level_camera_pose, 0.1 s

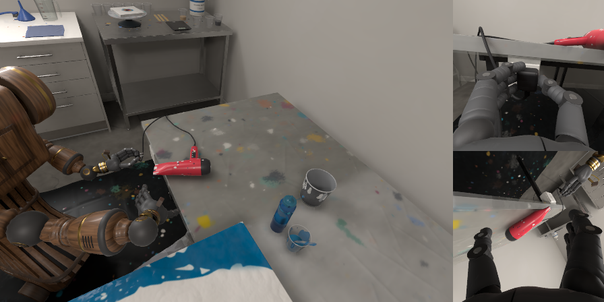R -170 754 490, -4 61 79, -89 -38 25, 126, tips 0 -75 145, 23 74 147, 0 74 147, -23 74 147. L -382 917 867, 88 -15 44, 44 -2 -90, 29, tips 0 23 144, 23 -14 145, 0 -24 146, -23 -23 146. Camera 1595, 7 69 72, 99 -10 0
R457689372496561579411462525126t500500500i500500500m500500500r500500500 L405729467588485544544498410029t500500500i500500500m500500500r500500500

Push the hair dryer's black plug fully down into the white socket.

L404737469582483554555499416015t500466483i500504499m500525491r500523491
